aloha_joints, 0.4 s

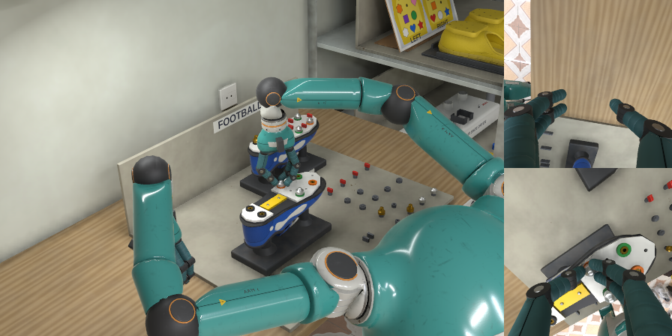R joints 147 26 -87 59 -64 98 -10, 533 71 173, 0 -5 -100, -26 -96 5, 8, tips 0 -12 145, 12 9 145, -12 16 147. L joints 141 122 -83 114 -68 112 49, 350 457 177, 0 -1 -100, 91 41 0, 62, tips 0 40 145, 12 -39 146, -12 -39 147. Torso joints 333. Base. Camera -741 850 1076, 76 -42 -50, -51 -86 -5
[2.468, 2.138, -1.448, 1.984, -1.183, 1.955, 0.856, 0.49, 0.000, 0.040, 0.145, 0.012, -0.039, 0.146, -0.012, -0.039, 0.147, 2.566, 0.460, -1.524, 1.034, -1.111, 1.719, -0.183, 0.06, 0.000, -0.012, 0.145, 0.012, 0.009, 0.145, -0.012, 0.016, 0.147, 0.333, 0.000, 0.000, 0.000]

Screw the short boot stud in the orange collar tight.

[2.469, 2.137, -1.445, 1.984, -1.182, 1.958, 0.856, 0.50, 0.000, 0.041, 0.145, 0.012, -0.039, 0.146, -0.012, -0.039, 0.147, 2.551, 0.476, -1.487, 1.082, -1.147, 1.722, -0.641, 0.17, 0.000, -0.019, 0.145, 0.012, 0.020, 0.146, -0.012, 0.019, 0.147, 0.332, 0.000, 0.000, 0.000]
